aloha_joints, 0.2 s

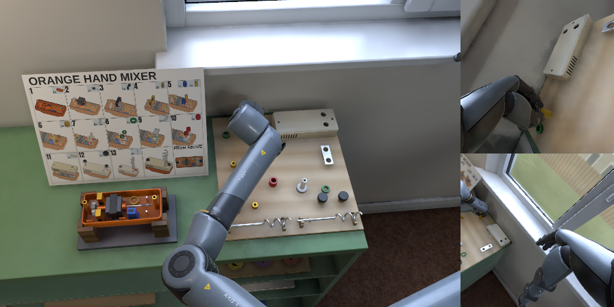R joints 24 90 27 107 -89 104 -157, 421 -331 405, 0 0 -100, 100 0 0, 96, tips 17 -13 122, 29 106 123, 6 107 125, -18 107 121. L joints 57 36 -57 87 44 -56 12, 697 36 60, 22 15 -96, -70 71 -5, 6, tips 17 -36 123, 25 -58 125, 6 -57 124, -13 -40 63. Torso joints 603. Camera 104 381 1011, 48 -24 -84, -41 -91 4
[0.993, 0.627, -0.996, 1.522, 0.760, -0.975, 0.217, 0.06, 0.017, -0.036, 0.123, 0.025, -0.058, 0.125, 0.006, -0.057, 0.124, -0.013, -0.040, 0.063, 0.415, 1.576, 0.477, 1.865, -1.549, 1.807, -2.734, 1.00, 0.017, -0.013, 0.122, 0.029, 0.106, 0.123, 0.006, 0.107, 0.125, -0.018, 0.107, 0.121, 0.603]

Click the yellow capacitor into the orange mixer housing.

[0.987, 0.691, -0.962, 1.605, 0.800, -1.014, 0.203, 0.00, 0.019, -0.054, 0.116, 0.023, -0.047, 0.121, 0.006, -0.048, 0.120, -0.013, -0.040, 0.062, 0.417, 1.578, 0.476, 1.866, -1.548, 1.807, -2.731, 1.00, 0.017, -0.013, 0.122, 0.029, 0.106, 0.124, 0.006, 0.107, 0.125, -0.018, 0.107, 0.121, 0.603]
